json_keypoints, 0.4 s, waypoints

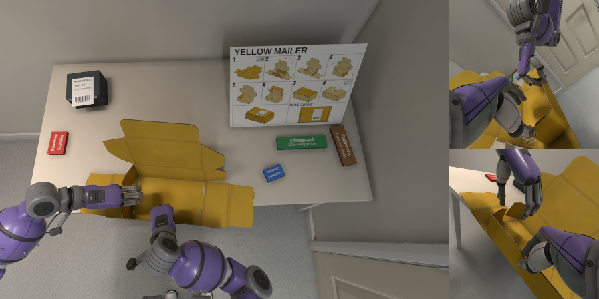R 419 -13 861, -5 -1 -100, 97 25 -5, 0, tips 16 42 124, 19 56 126, 4 52 124, -12 48 121. L 483 98 901, 16 -24 -96, -6 97 -25, 59, tips 15 -10 125, 21 -84 126, 4 -84 126, -13 -85 121. Base. Camera 369 -189 1721, 32 -1 -95, 0 -100 1
{"right": {"points": [424.8, -11.2, 980.5, 409.1, -15.0, 861.2, 428.4, -10.1, 860.2], "thumb": [15.6, 42.3, 124.1], "index": [19.4, 55.9, 125.6], "middle": [4.2, 51.9, 124.0], "ring": [-11.9, 47.5, 121.0]}, "left": {"points": [464.0, 126.9, 1016.3, 480.6, 136.6, 891.4, 484.9, 60.0, 911.1], "thumb": [14.7, -9.6, 124.7], "index": [21.4, -83.7, 125.6], "middle": [4.3, -84.0, 125.7], "ring": [-12.8, -85.1, 121.4]}, "base": [0.0, 0.0, 0.000]}

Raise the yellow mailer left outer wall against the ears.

{"right": {"points": [424.9, -11.0, 979.8, 409.1, -14.9, 860.5, 428.4, -9.9, 859.4], "thumb": [10.8, 73.2, 107.3], "index": [19.6, 32.8, 114.5], "middle": [4.2, 47.8, 122.9], "ring": [-11.9, 45.4, 120.0]}, "left": {"points": [464.1, 124.3, 1004.6, 482.6, 136.8, 880.1, 486.9, 59.7, 898.4], "thumb": [14.7, -9.4, 124.7], "index": [21.4, -83.8, 125.6], "middle": [4.3, -84.2, 125.7], "ring": [-12.8, -85.3, 121.5]}, "base": [0.2, 0.1, 0.000]}
